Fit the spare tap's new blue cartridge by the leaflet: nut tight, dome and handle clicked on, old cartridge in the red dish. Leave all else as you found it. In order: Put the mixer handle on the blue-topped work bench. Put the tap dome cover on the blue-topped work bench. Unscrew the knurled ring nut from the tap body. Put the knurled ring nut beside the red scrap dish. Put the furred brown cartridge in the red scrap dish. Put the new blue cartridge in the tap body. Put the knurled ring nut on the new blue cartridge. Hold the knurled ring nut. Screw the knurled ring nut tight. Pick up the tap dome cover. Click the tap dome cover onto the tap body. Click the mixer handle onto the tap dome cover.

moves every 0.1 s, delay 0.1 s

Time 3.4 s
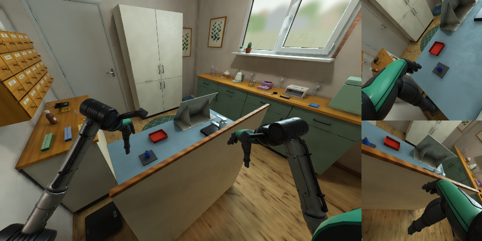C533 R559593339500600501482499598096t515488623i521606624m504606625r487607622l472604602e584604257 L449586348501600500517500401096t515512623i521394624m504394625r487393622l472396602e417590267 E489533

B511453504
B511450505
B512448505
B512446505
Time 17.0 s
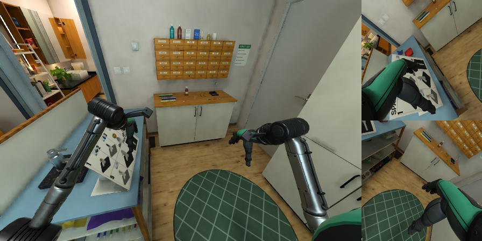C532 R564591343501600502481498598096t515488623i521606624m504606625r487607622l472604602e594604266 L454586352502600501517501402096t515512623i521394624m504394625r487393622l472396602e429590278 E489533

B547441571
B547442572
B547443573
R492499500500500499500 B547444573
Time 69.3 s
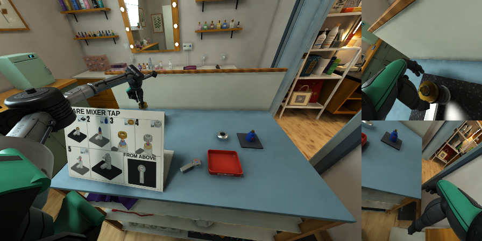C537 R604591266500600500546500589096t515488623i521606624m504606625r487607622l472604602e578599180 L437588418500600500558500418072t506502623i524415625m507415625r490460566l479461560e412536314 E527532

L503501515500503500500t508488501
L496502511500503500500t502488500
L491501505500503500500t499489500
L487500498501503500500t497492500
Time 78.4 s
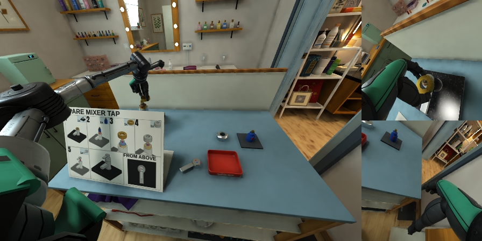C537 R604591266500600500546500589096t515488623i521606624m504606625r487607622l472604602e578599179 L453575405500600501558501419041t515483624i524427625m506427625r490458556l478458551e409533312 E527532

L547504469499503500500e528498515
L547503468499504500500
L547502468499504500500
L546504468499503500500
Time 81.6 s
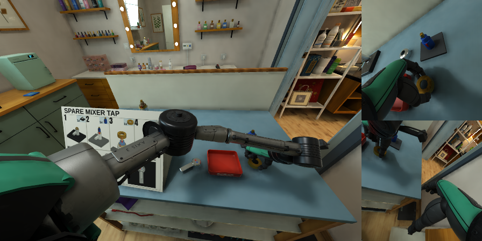C537 R604591266500600500546500589096t515488623i521606624m504606625r487607622l472604602e578599179 L573616326499600499524500403041t515483624i524427625m506427625r490458556l478458551e493551306 E527532

L497507498e505511492
L498504498
L498503498
hold
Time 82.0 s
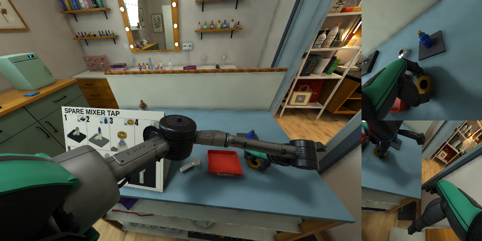C537 R604591266500600500546500589096t515488623i521606624m504606625r487607622l472604602e578599179 L573618327499600500523500403041t515483624i524427625m506427625r490458556l478458551e492555305 E527532

hold
L498500499500500500500
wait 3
L498500498
hold
hold
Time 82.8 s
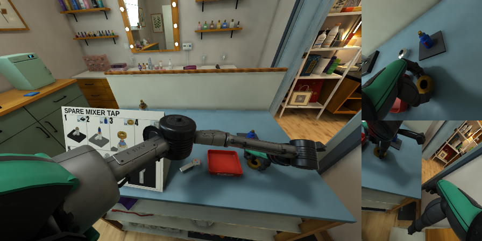C537 R604591266500600500546500589096t515488623i521606624m504606625r487607622l472604602e578599179 L573618327499600500523500403041t515483624i524427625m506427625r490458556l478458551e492555305 E527532

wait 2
L498501498t501488498i499506499m500505498
L498502498t500501500i500501500m500501500
L498503498i500499500m500499500
Lt500501500i500498500m500498500
Lt500501500i500498500m500498500
hold
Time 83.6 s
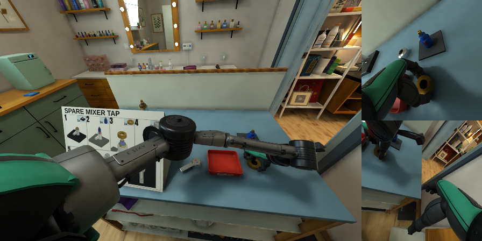C537 R604591266500600500546500589096t515488623i521606624m504606625r487607622l472604602e578599179 L573618327499600500523500403045t515486624i524425625m506425625r490458556l478458551e492555305 E527532

Li500499500m500499500
hold
L498499498t500499500
Lm500498500r500501502l500501501
L498499498i500499500r500501504l501502505
Lt500499500
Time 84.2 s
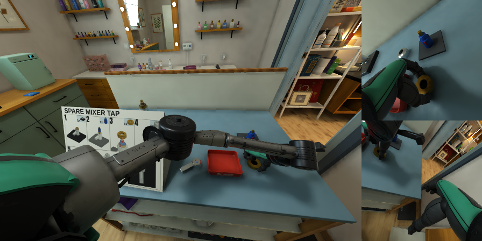C537 R604591266500600500546500589096t515488623i521606624m504606625r487607622l472604602e578599179 L573618327499600500523500403047t515486624i524423625m507423625r490458557l478459552e492555305 E527532

L499493498
L499483498500501500500r500500502l500500502
L498471498500502500500
L498462498500503500500r500500502l500500502
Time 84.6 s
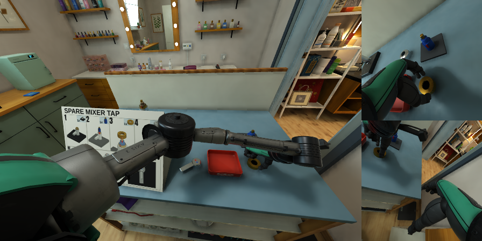C537 R604591266500600500546500589096t515488623i521606624m504606625r487607622l472604602e578599179 L573613327499600500522500403047t515485624i524423625m507422625r490459561l478460556e492554306 E527532

L499457498500503500500t500499500r500500502
L499456498500503500500l500500502e505477501
L498456498500503500500r500500502e503469502
L497456499500504500500e503470501
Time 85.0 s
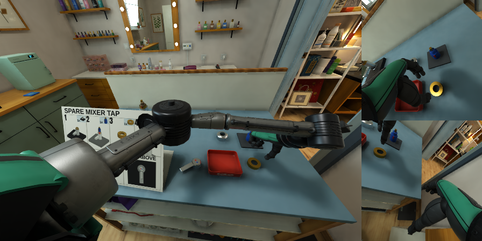C537 R604591266500600500546500589096t515488623i521606624m504606625r487607622l472604602e578599179 L573595327500600500518500402047t515485624i524423625m507422625r490459563l478460558e490546309 E527532

L492458503499504500500r500500502e497478503
L483460508499504500500r500501501l501501501
L471470516500505500500r500501501
L461483522500505500500
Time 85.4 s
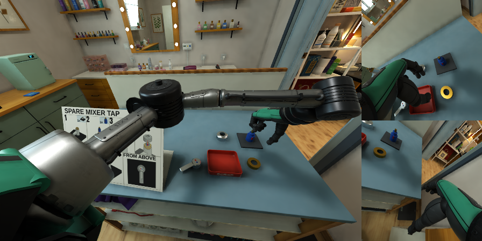C537 R604591266500600500546500589096t515488623i521606624m504606625r487607622l472604602e578599179 L568577330500600500512500401047t515484624i524423625m507422625r490459565l479461559e485534313 E527532

L455494526500504500500e458501518
L453499527500504500500e457502515
L454500527500504501500e457504511
L454500527499504501500e458504507
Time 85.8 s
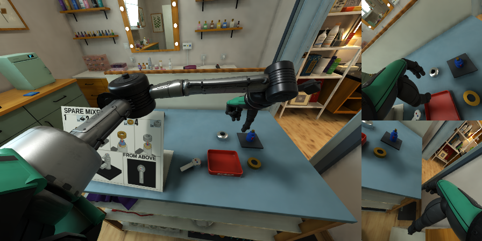C537 R604590266500600500546500589096t515488623i521606624m504606625r487607622l472604602e578599179 L550574341500600500505500400047t515484624i524423625m507422625r490460566l479461560e466532320 E527532

L454501527499504500500e458505504
L453501527500505500500e459506502
L453501527500505500500e462506499
L453501528500504500500
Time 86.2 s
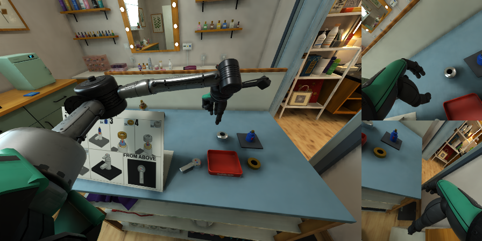C537 R604591266500600500546500589096t515488623i521606624m504606625r487607622l472604602e578599179 L528574356500600500497500400047t515484624i524423625m507422625r490460566l479461560e439533322 E527532

L454499528500504500500
L453501527500504501500
L453500527500504500500
L454500527500504500500
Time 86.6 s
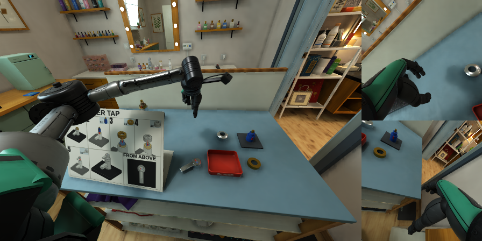C537 R604591266500600500546500589096t515488623i521606624m504606625r487607622l472604602e578599179 L509574369500600500491500400047t515484624i524423625m507422625r490460566l479461560e420535318 E527532

L454501527500504500500
L453500527500504500500
L453500527500504500500
L453501527500505500500
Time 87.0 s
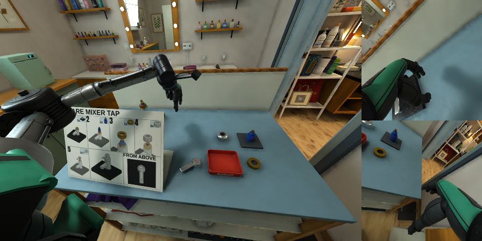C537 R604591266500600500546500589096t515488623i521606624m504606625r487607622l472604602e578599179 L489574381499600499485499401047t515484624i524423625m507422625r490460566l479461560e407537311 E527532

L454500527501505499500
L453501527501504499500e499501499
L453500527500504500500e503500502
L453500527500504500500e508500507
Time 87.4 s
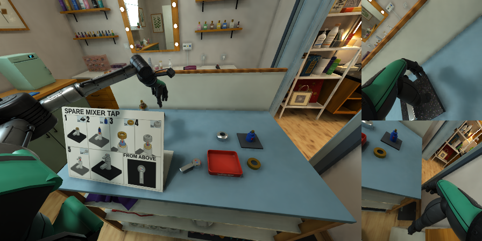C537 R604591266500600500546500589096t515488623i521606624m504606625r487607622l472604602e578600179 L472575392500600500479500402047t515484624i524423625m507422625r490460566l479461560e401537307 E527532

L454501527500504500500
L454500527501504499500
L455500526501504500500
L456500524501504500500
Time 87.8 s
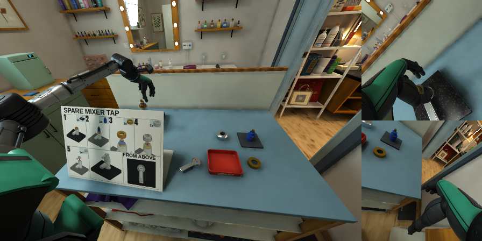C537 R604590266500600500546500589096t515488623i521606624m504606625r487607622l472604602e578599179 L452574405500600500473500404047t515484624i524423625m507422625r490460566l479461560e398536304 E527532

L465504518500504500500
L477510511
L489510504501501500500
L496505500
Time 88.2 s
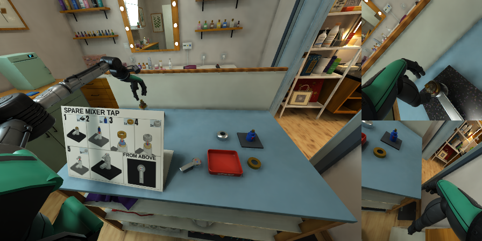C537 R604590266500600500546500589096t515488623i521606624m504606625r487607622l472604602e578599179 L440576412500600499469499405047t515484624i524423625m507422625r490460566l479461560e400537306 E527532

hold
hold
hold
L498505498t500495500i499505500m500505500
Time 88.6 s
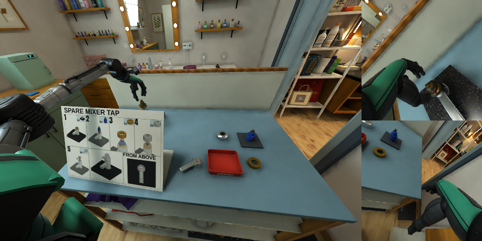C537 R604590266500600500546500589096t515488623i521606624m504606625r487607622l472604602e578599179 L439577413500600500468500405047t515484624i524423625m507422625r490460566l479461560e400537306 E527532

L498510498
L498515498m500505500
L499517498t500496500i500504500m500505500
L499515498i500504500m500505500
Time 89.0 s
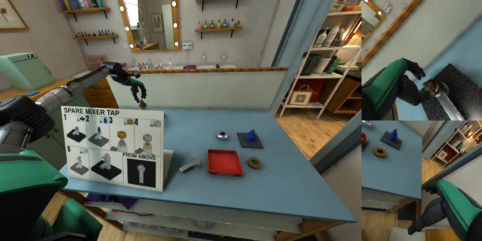C537 R604590266500600500546500589096t515488623i521606624m504606625r487607622l472604602e578599179 L439581413500600500468500405037t516480624i523428625m507428625r490460566l479461560e400538305 E527532

L499510498t499496500i500504500m500505500
L500505497t499496500i500504500m500505500
L500502497t500496500i500504500m500505500
L499501497t500496500i500504500m500505500
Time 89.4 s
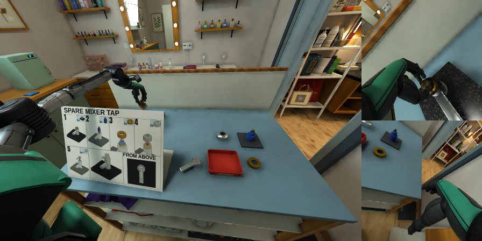C537 R604590266500600499546500589096t515488623i521606624m504606625r487607622l472604602e578599179 L439585413500600500468500405026t515475624i523433625m506434625r490460566l479461560e400539305 E527532

Lt500496500i500504500m500505500
Lt500496500i500504500m500505500
Lt500498500i500504500m500501500
Lt500499500i500499500m500501500
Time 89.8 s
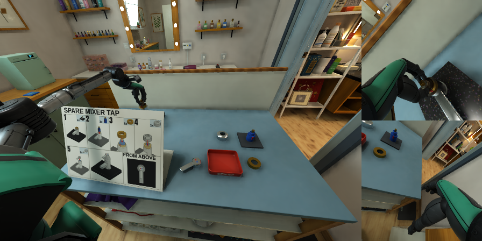C537 R604590266500600500546500589096t515488623i521606624m504606625r487607622l472604602e578599179 L439585413500600500468500405019t515472625i524437625m507439626r490460566l479461560e400539305 E527532

Lt501492498i500502499m500504498r500500499l500499499
Lt501486496i499505498m499507497r500500497l500500497
L499501498t501485496i499507498m499508497l501500497
Lt501485496i499507498r500500497l501500497
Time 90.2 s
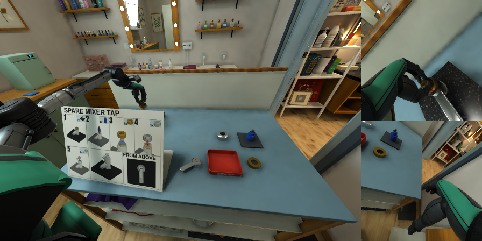C537 R604590266500600500546500589096t515488623i521606624m504606625r487607622l472604602e578599179 L439585413500600500468500405016t515470624i524437625m506440625r490460563l479461557e400539305 E527532

L500500498i499508498r500500497l501499497
L500498497m500507497
L499494497r500500497l500500498
L499490497l500500498
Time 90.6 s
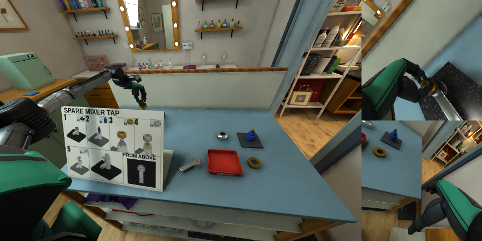C537 R604590266500600499546500589096t515488623i521606624m504606625r487607622l472604602e578599179 L439585413500600500468500405016t515470624i524438625m506440625r491460561l479460555e400539305 E527532

L499487497r500499497l500500498
L499486498
L499485498e522494518
L500486497r499499499l500499499e521495516
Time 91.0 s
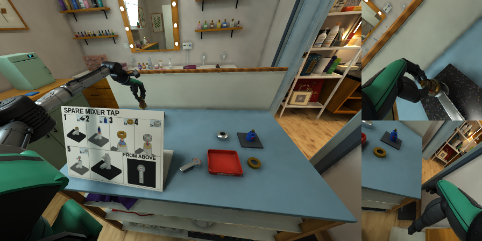C537 R604590266500600500546500589096t515488623i521606624m504606625r487607622l472604602e578599179 L439579413500600500468500405016t515470624i524438625m506440625r491459557l479460552e400537306 E527532

L499487497
L499494497
Lr500499499l500499499
hold
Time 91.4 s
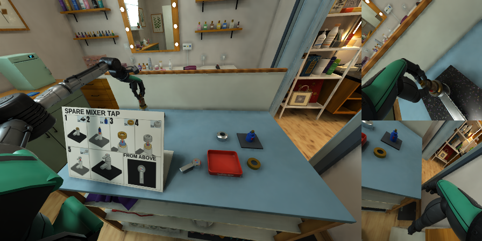C537 R604591266500600500546500589096t515488623i521606624m504606625r487607622l472604602e578599179 L439576413500600500468500405016t515470624i524438625m506440625r490458557l479459552e400537306 E527532

hold
L508501490500501500500
L518501482500503500500
L528501474500505500500
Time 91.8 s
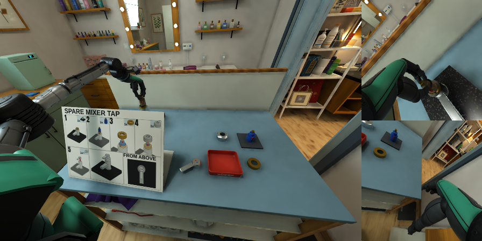C537 R604591266500600500546500589096t515488623i521606624m504606625r487607622l472604602e578599179 L442576411500600500467500406016t515470624i524438625m506440625r490458556l478458551e400537305 E527532

L536501469500506499500t501483495m500508497r500499500
L539502466500506499500
L540502465500507500500t501484495i498508497
L541502464500507500500
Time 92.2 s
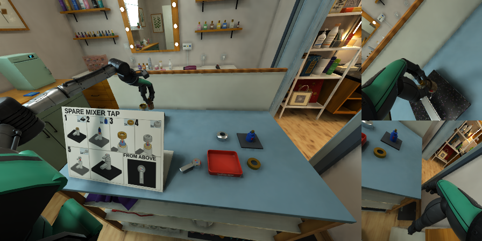C537 R604591266500600500546500589096t515488623i521606624m504606625r487607622l472604602e578599179 L457577399500600500459500409016t515470624i524438625m506440625r490457556l478458551e396537302 E527532

L541502464500507499500
L541502464499507499500e516502515
L541502464499507500500e519501518
L541501464500507500500e520502519
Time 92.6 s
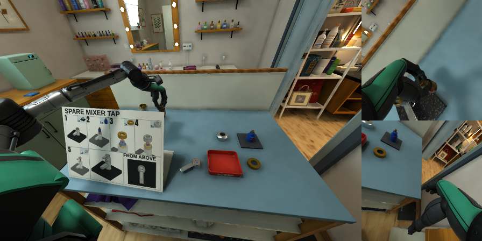C537 R604591266500600500546500589096t515488623i521606624m504606625r487607622l472604602e578599179 L477577382500600500449500414016t515470624i523438625m506440625r490457556l478458551e396537302 E527532

L540502464499507500500
L541502465499507499500
L541502465500507499500
L540502464500507500500
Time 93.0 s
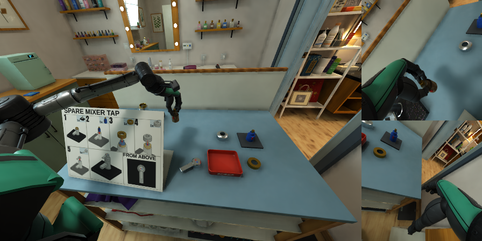C537 R604590266500600500546500589096t515488623i521606624m504606625r487607622l472604602e578599179 L493578369501600500441500419016t515470624i523438625m506440625r490457556l478458551e398537304 E527532

L541502464499507500500
L541502464499507499500e535502524
L541502465500507499500
L540502465500507500500
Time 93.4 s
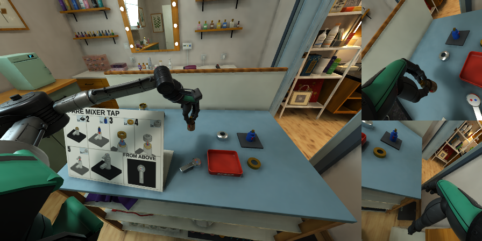C537 R604590266500600500546500589096t515488623i521606624m504606625r487607622l472604602e578599179 L512578352501600499432500426016t515470624i523438625m506440625r490457556l478458551e409538312 E527532

L541503464500507500500
L541502464500507499500
L541503464500507499500e544503517
L538510467500508500500
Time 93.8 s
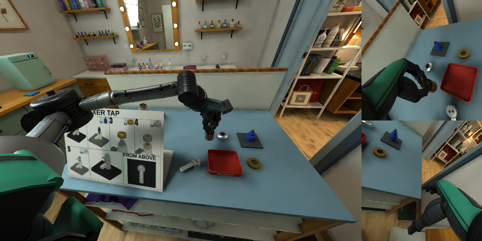C537 R604591266500600499546500589096t515488623i521606624m504606625r487607622l472604602e578599179 L528579339501600499426500433016t515470624i523438625m506440625r490457556l478458551e419539317 E527532

L533519471500510500500
L522532479499511499500
L512538488499511499500
L504533495500508499500
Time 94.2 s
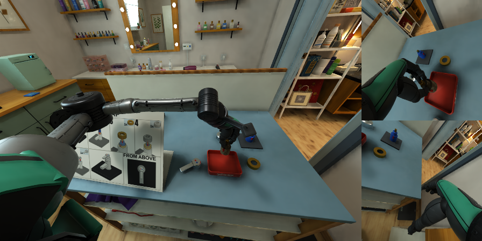C537 R604591266500600500546500589096t515488623i521606624m504606625r487607622l472604602e578599179 L540590329501600498417500444016t515470624i523438625m506440625r490457556l478458551e431543321 E527532

L500524497500506499500
L499512498
hold
hold
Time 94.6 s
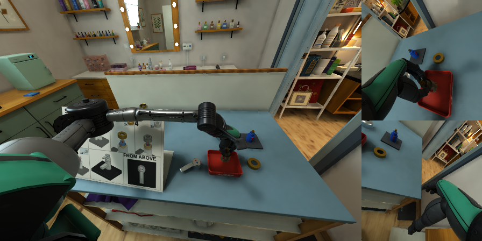C537 R604591266500600500546500589096t515488623i521606624m504606625r487607622l472604602e578599179 L541598328501600498413500451016t515470624i523438625m506440625r490457556l478458551e431548320 E527532

hold
hold
L498501498
hold
L498501498
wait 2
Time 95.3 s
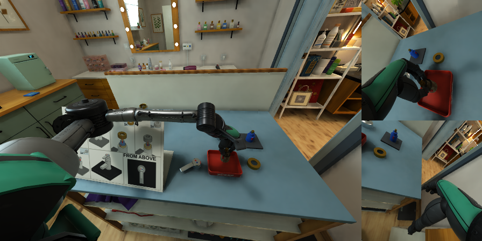C537 R604591266500600500546500589096t515488623i521606624m504606625r487607622l472604602e578599179 L541598328502600498413500451016t515470624i523438625m506440625r490457556l478458551e430548320 E527532

hold
L499511498501500501500e510502503
L498520498
L499522499
L499519499501500500500
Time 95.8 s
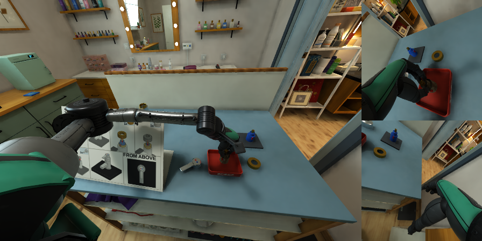C537 R604591266500600500546500589096t515488623i521606624m504606625r487607622l472604602e578599179 L541602328501600499413500451016t515470624i523438625m506440625r490457556l478458551e431548320 E527532

L498515497
L499510497
L499505498
hold
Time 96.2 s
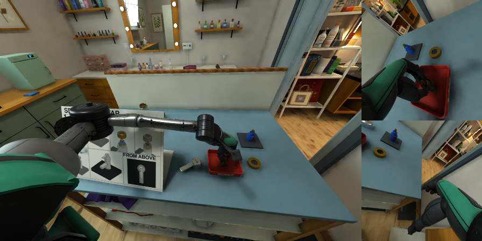C537 R604590266500600500546500589096t515488623i521606624m504606625r487607622l472604602e578599179 L541607328501600500413501451016t515470624i523438625m506440625r490457556l478458551e431551320 E527532

hold
L499500499500500500500
hold
hold
hold
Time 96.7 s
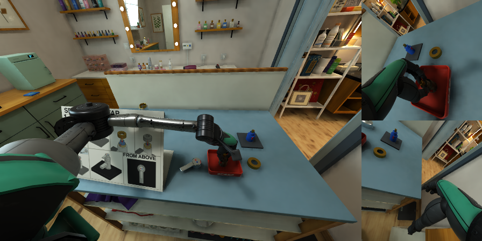C537 R604590266500600500546500589096t515488623i521606624m504606625r487607622l472604602e578599179 L540607328501600500413501451016t515470624i523438625m506440625r490457556l478458551e431550320 E527532

L499501498t501486496i499506498m499507497
L499502498t500494499i500503500m500503499
L499503498t500501500i500499500m501500500
L499503497500500501500t500501500m501499500
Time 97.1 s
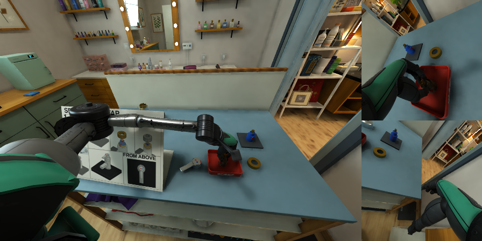C537 R604590266500600500546500589096t515488623i521606624m504606625r487607622l472604602e578599179 L541607328501600500413501451017t515471624i524438625m506440625r490457556l478458551e431551320 E527532

Lt500502500i500498500m500498500
Lt500502500i500498500m500497500
Lt500504500i500495500m500495500
Lt500509500i500490500m500488500r500500503l501502503
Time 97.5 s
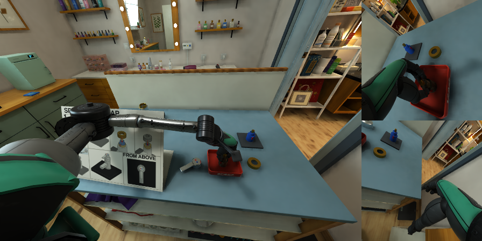C537 R604590266500600500546500589096t515488623i521606624m504606625r487607622l472604602e578599179 L540608328500600500413500451022t515473624i523435625m507437626r490457556l478458551e431551320 E527532

Lt500511500i500488500m500486500r500502506l500502505
Lt500507500r500501504l500501504
Lr500503504l500500502
Lr500502504l500500502
